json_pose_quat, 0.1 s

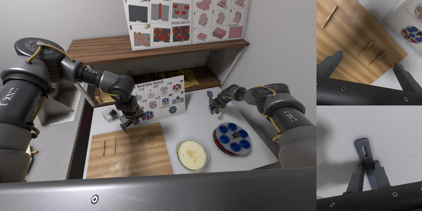R 639 -484 765, 29 -7 -95, 23 97 0, 24. L 420 120 933, 0 0 -100, 65 -76 0, 110. Base. Head -3 53. Camera 124 -3 1508, 60 -3 -80, -4 -100 0
{"right": {"position": [0.639, -0.484, 0.765], "rotation": [0.149, 0.113, 0.982, -0.018], "gripper": 0.024}, "left": {"position": [0.420, 0.120, 0.933], "rotation": [0.000, 0.939, 0.345, 0.001], "gripper": 0.110}, "base": [0.000, 0.000, 0.000], "head": [-0.044, 0.927]}

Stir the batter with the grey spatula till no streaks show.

{"right": {"position": [0.639, -0.484, 0.766], "rotation": [0.149, 0.110, 0.983, -0.017], "gripper": 0.000}}
